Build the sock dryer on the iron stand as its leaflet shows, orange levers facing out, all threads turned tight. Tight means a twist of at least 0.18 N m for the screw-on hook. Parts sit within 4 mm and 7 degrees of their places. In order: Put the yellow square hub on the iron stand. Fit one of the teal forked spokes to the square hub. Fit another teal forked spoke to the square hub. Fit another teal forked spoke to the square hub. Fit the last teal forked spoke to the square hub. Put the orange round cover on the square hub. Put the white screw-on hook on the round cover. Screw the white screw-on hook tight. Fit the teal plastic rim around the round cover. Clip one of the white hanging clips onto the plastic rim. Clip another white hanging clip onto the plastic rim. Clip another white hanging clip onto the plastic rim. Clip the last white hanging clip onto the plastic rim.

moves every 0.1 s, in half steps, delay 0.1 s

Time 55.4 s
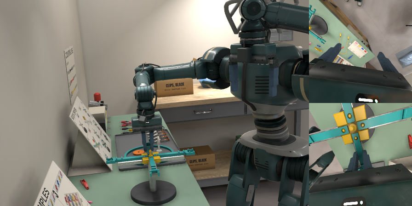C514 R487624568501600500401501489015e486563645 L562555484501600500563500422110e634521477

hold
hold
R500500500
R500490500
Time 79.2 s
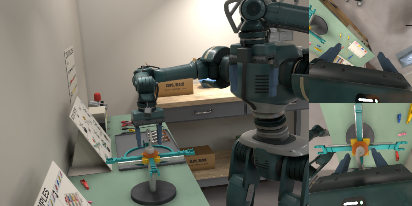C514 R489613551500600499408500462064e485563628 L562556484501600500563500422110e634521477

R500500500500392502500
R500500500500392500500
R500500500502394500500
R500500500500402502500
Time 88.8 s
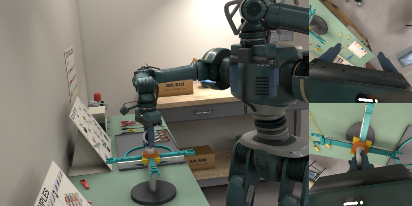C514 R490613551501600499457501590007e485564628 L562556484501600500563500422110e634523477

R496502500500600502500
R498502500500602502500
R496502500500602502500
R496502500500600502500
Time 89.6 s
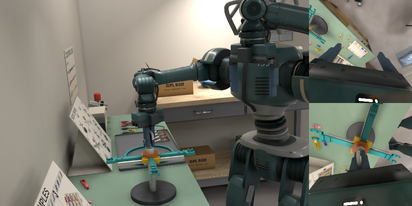C514 R490613551501600498587500549007e485566628 L562556484501600500563500422110e634522477

R498502502502524502500
hold
hold
R498502502500496502540
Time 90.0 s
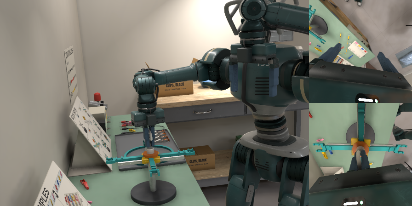C514 R490613551501600499594500535007e485566628 L562556484501600500563500422110e634522477

R498502502500488502540
R498502502500470500540
R500498500502450500540
R500498498502426502536
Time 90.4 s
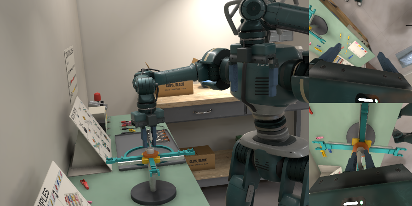C514 R489614551501600498590500545028e485567628 L562556484501600500563500422110e634522477

R502500498500406502500
R500500500500398500500
R500500500500396500500
R500500500500396500500
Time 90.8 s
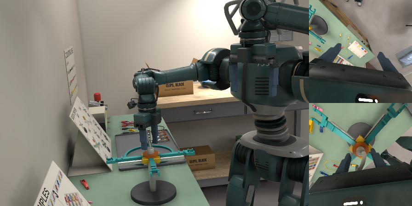C514 R490614551501600499545501589063e485566628 L562555484501600500563500422110e634522477

R500500500500396502500
R500498500500396502500
R500498500500396500500
R500500500500396500500
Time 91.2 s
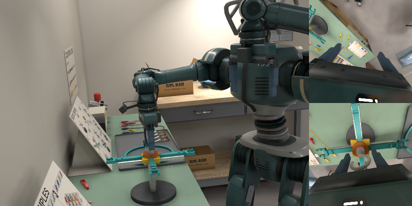C514 R490613551500600499460501592064e485566628 L562555484501600500563500422110e634522477

R500500500500396502500
R500500500500396502500
R500500500500396500500
R500502500502396500500
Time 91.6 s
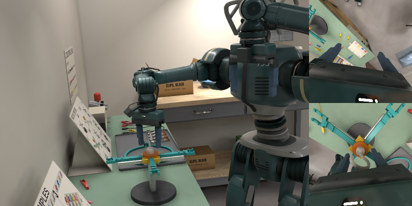C514 R490613551500600499411501546064e485565628 L562555484501600500563500422110e634522477

R500500500500396502500
R500500500500394502500e500492498
R500500500500394500500
R500500500500396500500
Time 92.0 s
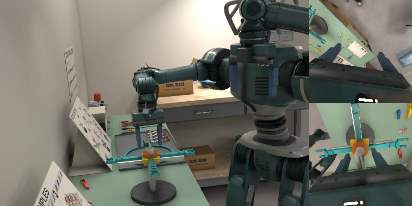C514 R490614551500600499405500470064e485564628 L562555484501600500563500422110e634522477

R500502500500396500500
R500500500500396502500
R500500500500396502500
R500500500502396500500
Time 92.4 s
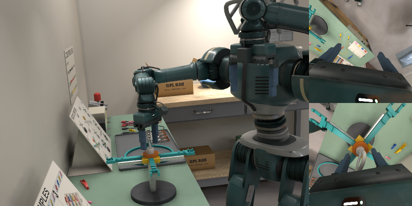C514 R490614551500600498453499412064e485564628 L562556484501600500563500422110e634522477

R500500500502396500500
R500500500500396500500
R500500500500396502500
R500500500500396502500
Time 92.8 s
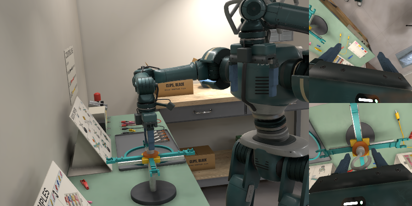C514 R490614551501600499529499404064e485564628 L562556484501600500563500422110e634522477

R500500500500396500500
R500500500502404500500
R500500500500416502500
R500500500500434502500
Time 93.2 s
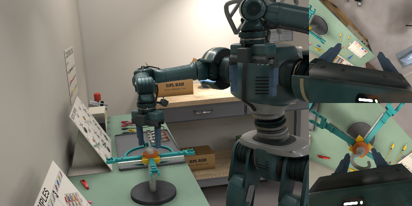C514 R490614551501600499587499450064e485564628 L562555484501600500563500422110e634522477

R500500500500456500500
R500500500500478500500
R500500500500492500500
R500500500
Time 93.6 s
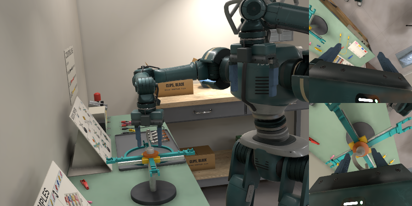C514 R490614551501600499599499483064e485563628 L562556484501600500563500422110e634522477

R500500500500500500460
R500500500500502500460
R500500500500502500460
R500500500500500500460
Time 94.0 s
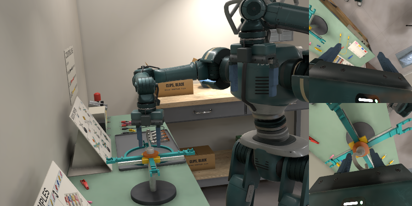C514 R490614551500600499599499484045e485563628 L562556484501600500563500422110e634522477

R500500500500500500460
hold
hold
hold
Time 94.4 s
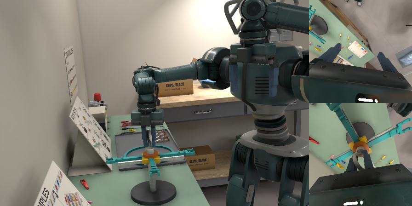C514 R490614551500600499599499484014e485563628 L562556484501600500563500422110e634522477

hold
hold
R500500500500502500500
R500500500500516500500
R500500500500534500500
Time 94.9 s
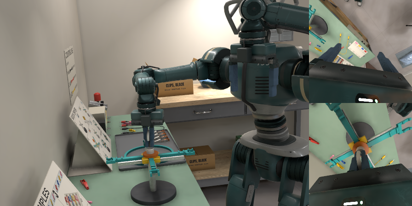C514 R490614551501600499599499483007e485563628 L562556484501600500563500422110e634522477

R500500500500558500500
R500500500500582500500e500496496
R500502500500598500500
R500502500500604498500
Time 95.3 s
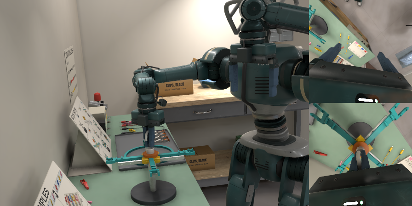C514 R490614551500600499583499445007e485563628 L562556484501600500563500422110e634522477

R500502500500606498500
R500502500500608498500
R500502500498608500500
R500502500498608500500e500500500
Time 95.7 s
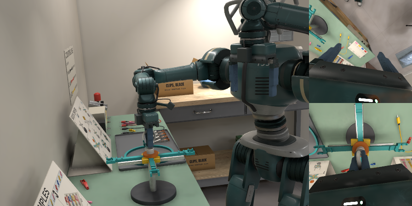C514 R490614551500600499519499402007e485564628 L562555484500600500563500422110e634522477

R500502500498608498500
R500502500498608498500
R500502500498608498500
R500502500498608498500
